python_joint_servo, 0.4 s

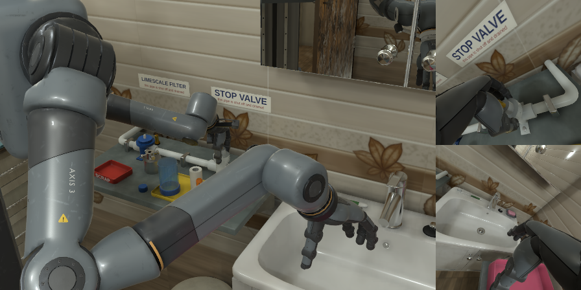R joints -32 35 15 131 38 -63 4, 389 -425 216, 1 1 -100, 100 0 1, 96, tips 17 -13 122, 29 106 123, 6 107 125, -18 107 121. L joints 22 28 -52 83 -3 -78 98, 568 184 70, 1 0 -100, -75 -66 0, 38, tips 16 -19 123, 26 -75 124, 6 -73 124, -14 -42 56. Torso joints 910. Base. Camera -157 -917 819, 48 74 -48, 82 -56 -5
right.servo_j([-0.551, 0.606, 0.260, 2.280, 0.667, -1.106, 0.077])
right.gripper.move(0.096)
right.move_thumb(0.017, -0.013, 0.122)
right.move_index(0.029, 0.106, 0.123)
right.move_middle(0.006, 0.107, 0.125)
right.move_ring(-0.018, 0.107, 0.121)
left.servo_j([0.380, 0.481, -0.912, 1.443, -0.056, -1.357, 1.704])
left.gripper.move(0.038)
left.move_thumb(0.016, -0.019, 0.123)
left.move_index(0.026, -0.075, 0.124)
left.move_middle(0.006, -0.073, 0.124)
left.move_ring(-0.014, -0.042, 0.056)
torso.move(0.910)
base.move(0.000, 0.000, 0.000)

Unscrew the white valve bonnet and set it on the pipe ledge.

right.servo_j([-0.551, 0.605, 0.257, 2.284, 0.662, -1.108, 0.081])
left.servo_j([0.518, 0.213, -0.791, 1.107, -0.014, -1.717, 2.168])
left.gripper.move(0.023)
left.move_thumb(0.020, -0.045, 0.117)
left.move_index(0.025, -0.062, 0.122)
left.move_middle(0.006, -0.063, 0.121)
left.move_ring(-0.013, -0.042, 0.057)
